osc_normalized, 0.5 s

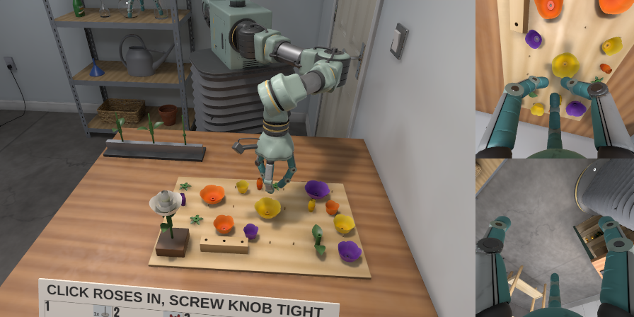R 348 -399 344, 0 0 -100, 0 100 0, 142, tips 0 -82 147, 71 41 147, -71 41 147. L 192 739 136, 2 8 -100, 35 -93 -7, 24, tips 0 20 146, 17 -10 147, -17 -10 147. Base. Camera 492 1307 672, -28 -76 -58, -94 34 0

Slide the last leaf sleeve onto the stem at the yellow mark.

[0.001, 0.002, 0.000, 0.000, 0.000, 0.000, -1.00, 0.000, 0.000, 0.000, 0.000, 0.000, 0.000, 0.000, 0.000, 0.000, -0.320, 0.566, -0.200, 0.011, -0.008, 0.180, 0.66, 0.000, 0.000, 0.000, 0.000, 0.000, 0.000, 0.000, 0.000, 0.000, 0.000, 0.000, 0.000]
